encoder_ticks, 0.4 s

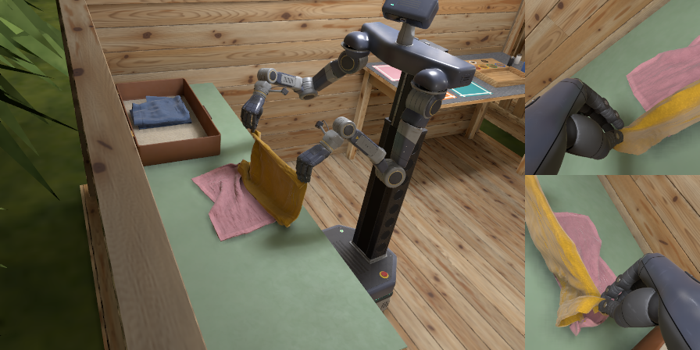R joints 66 47 -64 95 65 -71 -27, 527 -258 208, 12 9 -99, 79 59 15, 0, tips 21 43 124, 22 55 127, 5 40 122, -13 47 122, -27 49 109. L joints 8 21 -25 109 -5 -85 17, 523 129 208, 15 1 -99, -99 0 -15, 0, tips 13 -38 124, 21 -52 126, 3 -52 127, -12 -47 122, -28 -49 109. Torso joints 663. Base. Camera 1385 1213 1165, -44 -69 -58, -87 48 9
2796,2577,1321,3126,2785,1243,1740,0,21,43,124,22,55,127,5,40,122,-13,47,122,-27,49,109,2137,2291,1769,3284,1992,1085,2246,0,13,-38,124,21,-52,126,3,-52,127,-12,-47,122,-28,-49,109,663,0,0,2048

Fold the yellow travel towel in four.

2865,2512,1280,3166,2758,1229,1701,0,22,86,95,17,22,110,6,34,117,-13,48,122,-27,50,109,2146,2200,1762,3324,1965,1119,2238,0,22,-82,97,19,-28,112,5,-35,118,-12,-46,122,-28,-50,109,663,0,0,2048
